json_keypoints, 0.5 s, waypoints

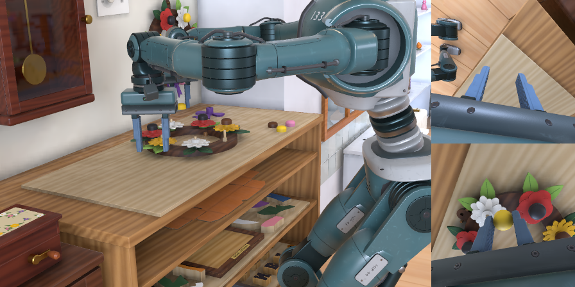R 501 -408 103, -1 0 -100, -94 -33 1, 31. L 477 181 145, 0 0 -100, 100 2 0, 46. Base. Camera 235 1350 492, 9 -96 -28, -100 -8 -4
{"right": {"points": [501.3, -407.8, 222.9, 524.7, -399.5, 102.8, 476.6, -416.2, 103.1]}, "left": {"points": [476.6, 181.3, 265.5, 509.5, 181.6, 145.5, 443.9, 180.4, 145.4]}, "base": [0.0, 0.0, 0.000]}

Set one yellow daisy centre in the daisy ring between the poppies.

{"right": {"points": [532.0, -391.0, 204.7, 541.4, -387.9, 84.7, 522.5, -394.5, 84.7]}, "left": {"points": [476.7, 181.4, 265.4, 509.5, 181.6, 145.4, 443.9, 180.3, 145.4]}, "base": [-0.1, -0.1, 0.000]}
